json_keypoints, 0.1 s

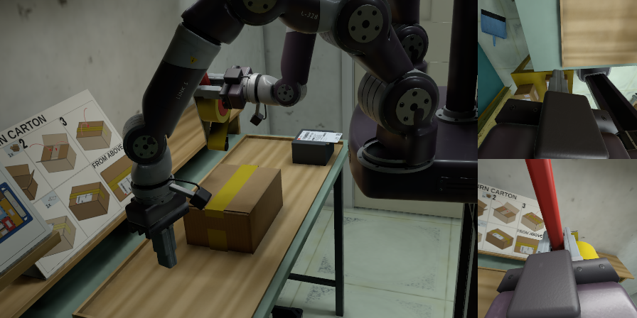R 510 -74 388, 99 -11 3, -11 -88 45, 26. L 431 381 223, -1 -1 -100, -36 -93 1, 0. Base. Camera 69 1061 740, 28 -87 -41, -96 -26 -9
{"right": {"points": [391.1, -60.6, 385.3, 512.9, -53.8, 377.8, 507.7, -94.8, 398.8]}, "left": {"points": [432.5, 382.1, 342.7, 427.8, 372.0, 222.7, 435.0, 390.7, 222.6]}, "base": [0.0, 0.0, 0.000]}

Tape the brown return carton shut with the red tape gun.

{"right": {"points": [372.1, -110.0, 384.2, 493.0, -108.7, 374.1, 488.9, -142.7, 386.4]}, "left": {"points": [431.9, 381.8, 343.1, 427.3, 371.6, 223.2, 434.6, 390.6, 223.0]}, "base": [0.1, -0.1, 0.000]}
